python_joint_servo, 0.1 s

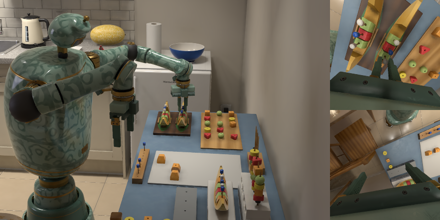R joints 136 62 -104 102 157 -130 88, 454 -344 1130, 0 0 -100, 0 100 0, 110. L joints 99 78 -99 93 118 -96 -21, 453 501 898, 0 1 -100, 90 43 0, 18. Torso joints 285. Base. Camera 901 -1559 1721, -23 90 -37, 97 25 1
right.servo_j([2.366, 1.074, -1.822, 1.774, 2.746, -2.276, 1.528])
right.gripper.move(0.110)
left.servo_j([1.723, 1.366, -1.733, 1.615, 2.057, -1.674, -0.371])
left.gripper.move(0.018)
torso.move(0.285)
base.move(0.000, 0.000, 0.000)

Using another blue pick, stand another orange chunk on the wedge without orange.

right.servo_j([2.365, 1.075, -1.822, 1.774, 2.744, -2.275, 1.527])
left.servo_j([1.819, 1.375, -1.773, 1.655, 2.105, -1.745, -0.313])
